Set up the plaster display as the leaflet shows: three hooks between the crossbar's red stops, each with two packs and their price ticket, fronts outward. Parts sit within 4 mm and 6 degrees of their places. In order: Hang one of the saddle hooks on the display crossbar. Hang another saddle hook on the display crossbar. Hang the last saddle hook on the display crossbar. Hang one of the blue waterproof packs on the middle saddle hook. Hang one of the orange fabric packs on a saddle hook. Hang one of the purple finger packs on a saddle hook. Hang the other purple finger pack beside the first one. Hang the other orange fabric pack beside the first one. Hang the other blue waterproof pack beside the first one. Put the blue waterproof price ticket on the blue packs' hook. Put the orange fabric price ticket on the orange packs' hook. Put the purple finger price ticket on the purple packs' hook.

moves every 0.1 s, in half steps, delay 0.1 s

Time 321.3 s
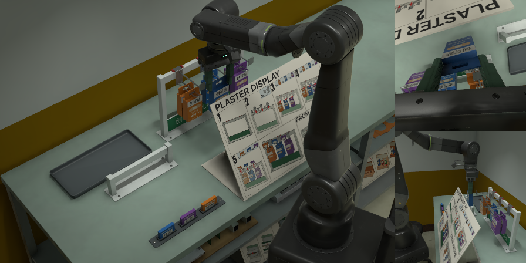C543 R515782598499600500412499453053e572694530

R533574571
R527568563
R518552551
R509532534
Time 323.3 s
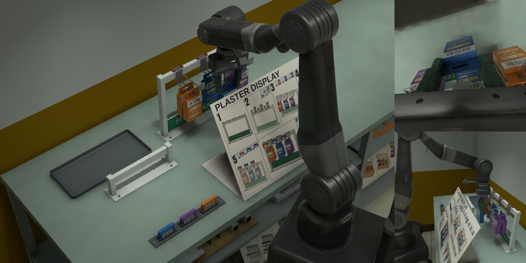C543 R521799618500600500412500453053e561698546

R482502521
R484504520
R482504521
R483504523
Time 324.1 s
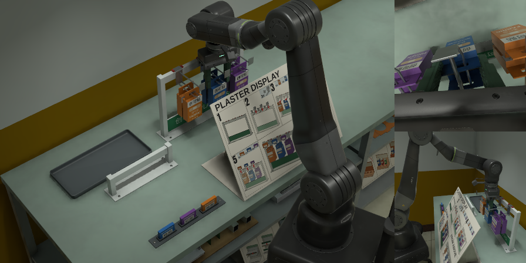C543 R513801627500600500412500453053e554703554

hold
hold
R502498499500500500516
hold
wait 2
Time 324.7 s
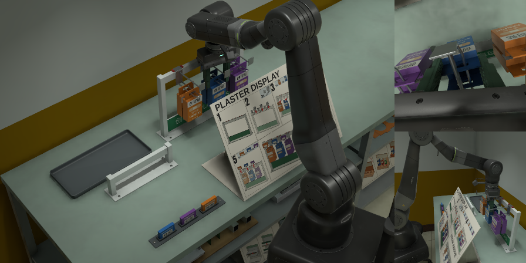C543 R513801627500600500412500453053e554703554

hold
hold
hold
hold
R501486497
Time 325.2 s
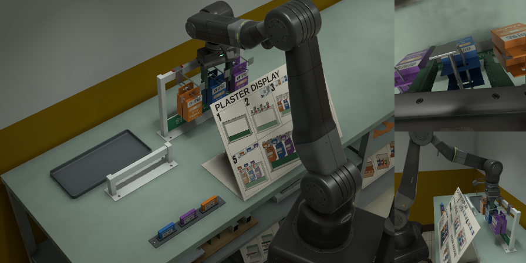C543 R513801627500600500412500453069e554703554

R501472497
R501452497
R499438494
R490430478500498500500
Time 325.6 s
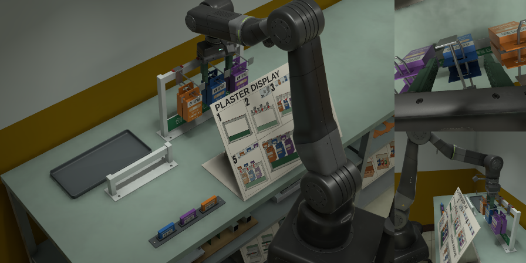C543 R513794627500600500412500453069e556702553

R481430460502494499500
R468434436503482494500
R460442417508466489495
R457462412511448483500
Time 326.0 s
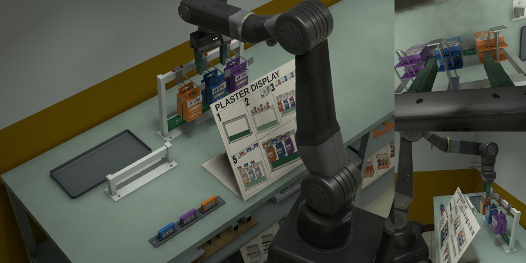C543 R507780617503600502417504444069e559699545

R460484413512434480500
R461506419514430479500
R463518422516428478500
R467528425516428478500
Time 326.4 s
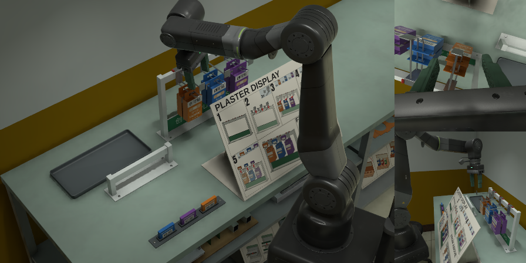C543 R499778599513598517454521414064e560696534

R469534426513428477500
R470538427513428477500
R469540428514428479500
R468542427514430479500
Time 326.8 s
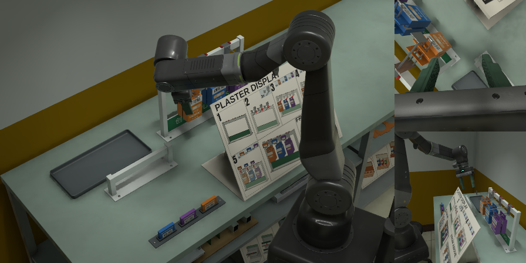C543 R491786581515591538517536408064e559696526

R468542427514430479500
R468542427514428479500
R468542427514428479500
R466544428514428479500
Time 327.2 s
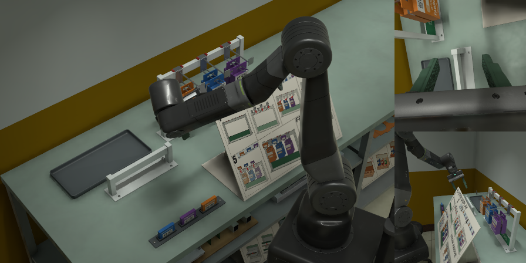C543 R484794567506585552561538431064e557696522

R465544426514428479500
R465544426514428479500
R465544426516428478500
R464546424514428479500
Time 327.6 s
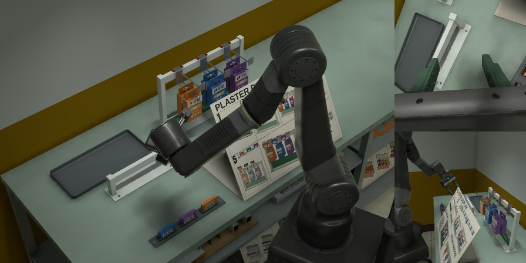C543 R476804551489579561593530478064e552698516

R465546421513428477500
R465546421513428477500
R463550418514430479500
R462554412511438483500
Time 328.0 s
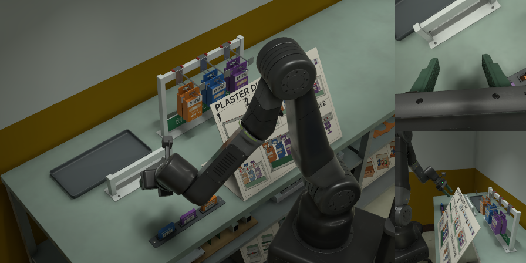C543 R469814533470576558594513532064e546701510

R464554411508448485500
R467548422506466490500
R473540437502482495500
R482528458499492498500
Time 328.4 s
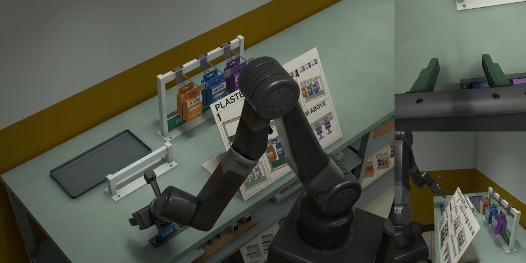C543 R461825515459575552579500562064e536706501

R491514475
R497506490
hold
R500498500500500500500
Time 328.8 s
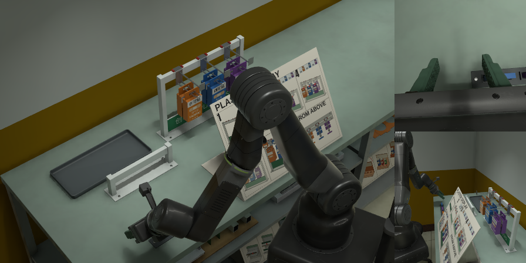C543 R459829510459576551577500563064e532709496

hold
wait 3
R502500504
R503500505
hold
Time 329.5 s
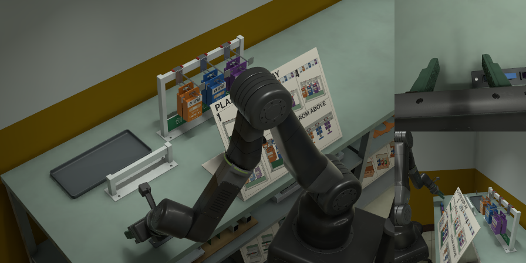C543 R459828510459576551577500563064e532709496

hold
hold
B497497500
B488488500
B476478500
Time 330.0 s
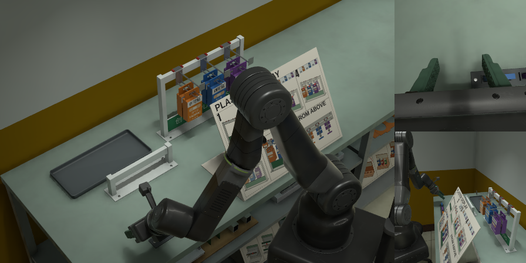C543 R459829510459576551577500563064e533709497

R508494502 B468471500
B468471500
B476477500
B488488500
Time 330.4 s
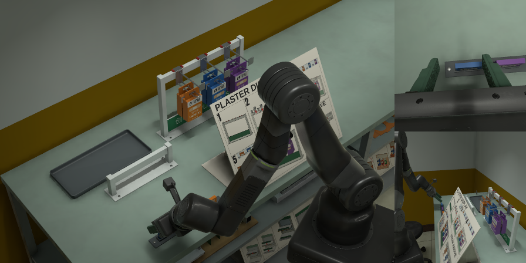C543 R476828514459576551577500563064e549709500

hold
hold
hold
hold
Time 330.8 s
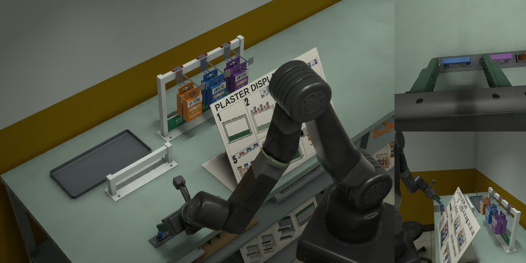C543 R479829515459576551577500563064e552709501

hold
hold
hold
R494510501
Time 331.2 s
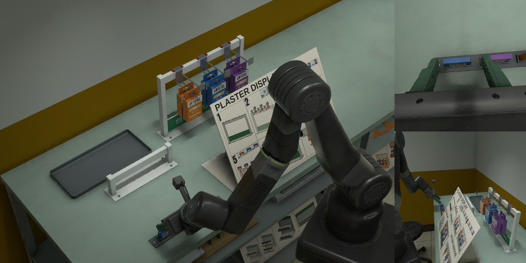C543 R479828515459576551577500563064e552709501

R486522503
R483536507
R488542511
R492540511
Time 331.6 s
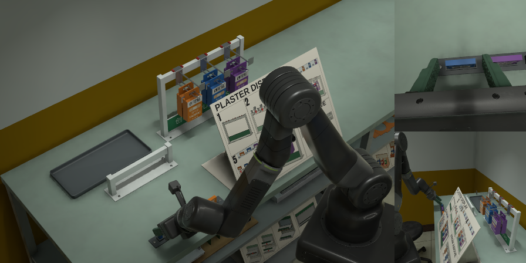C543 R476834516459576551578500563064e548712500

R496532509
R498516505
R502504504
R503498501
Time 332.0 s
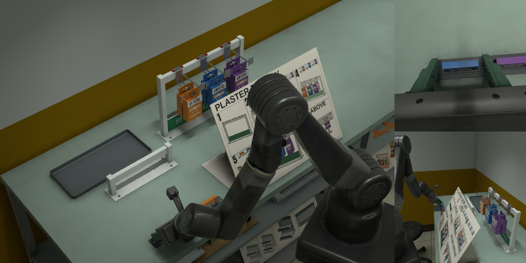C543 R475840517459576551577500563064e542717500

R503498501501500502476
hold
hold
hold
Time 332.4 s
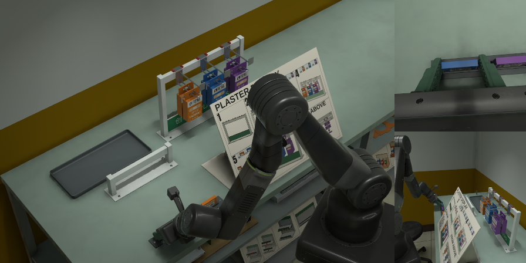C543 R475840517458575551578500563049e542717500

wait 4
R501488502
R501476502
R505468509
R506464520
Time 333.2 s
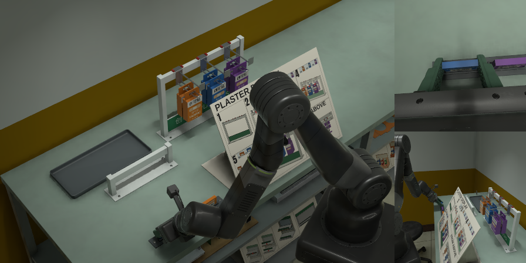C543 R475838517458575551577500563049e543715501

R510448540
R513432559
R515418576
R518410585
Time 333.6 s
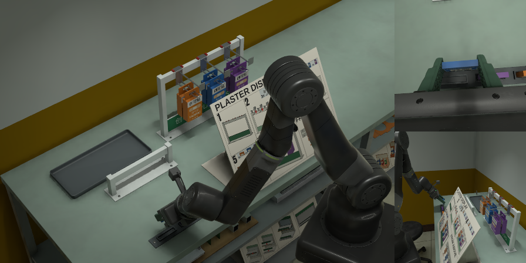C543 R477827525458575551577500563049e552708507

R520406589
R519406590
R520410593503500501500
R526412595
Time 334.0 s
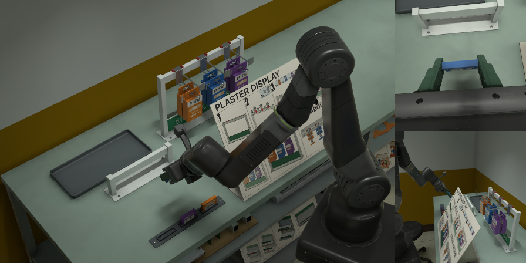C543 R480807544458576550577500563049e569699519

R531416597
R533420600
R539428602503502501500
R544436603
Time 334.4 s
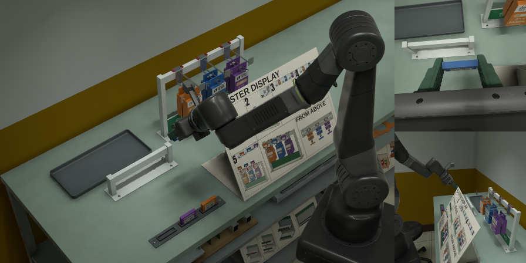C543 R486789565458575551577500564049e586695526

R552446606
R558454609503500501500
R563462609
R565468608503502501500
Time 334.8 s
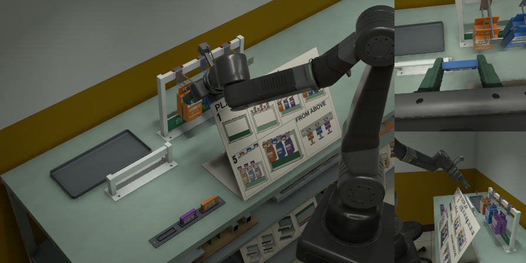C543 R497777588457574551577500564049e598693527

R566478606
R567488600
R559498584
R548506565
